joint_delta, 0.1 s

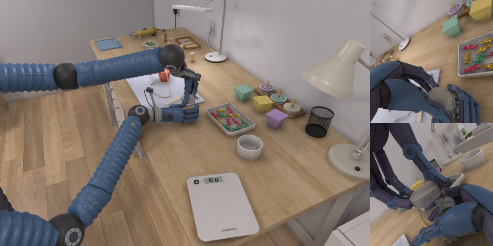R joints 51 -2 -44 76 -39 -59 145, 986 135 40, 85 49 -20, 50 -86 2, 43, tips 13 13 147, 23 75 140, 6 67 142, -10 78 138. L joints 80 15 -56 72 24 -103 76, 961 99 103, 0 -1 -100, -77 -64 0, 52, tips 16 -10 144, 24 -75 143, 6 -77 143, -10 -68 137. Torso joints 230. Camera 556 -746 680, 34 73 -60, 91 -42 0

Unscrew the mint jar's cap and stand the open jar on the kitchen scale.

R501501503499510503497484t504549494i498474493m500485494r500491498 L500501499502499497500485t499474501i497518496m500514496r500501500
